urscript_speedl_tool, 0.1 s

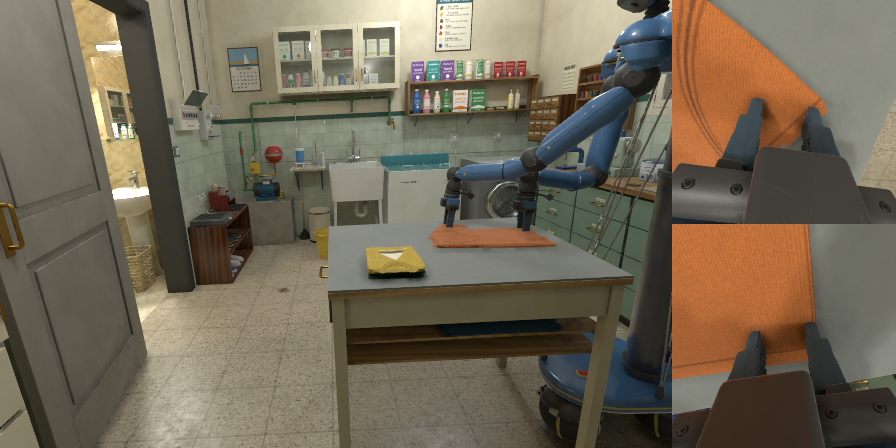R 782 463 1472, 0 100 0, 6 0 100, 40. L 493 462 1577, -10 99 1, 6 0 100, 40. Base. Camera 1298, -1 27 96, 100 5 0

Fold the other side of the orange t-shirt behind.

speedl(in_tool([-0.001, -0.001, 0.009, 0.00, 0.00, 0.00]), a=5) # right
rq_move(148) # right
speedl(in_tool([0.000, 0.001, 0.008, 0.00, 0.00, 0.00]), a=5) # left
rq_move(148) # left
set_base([0.000, 0.000, 0.00])
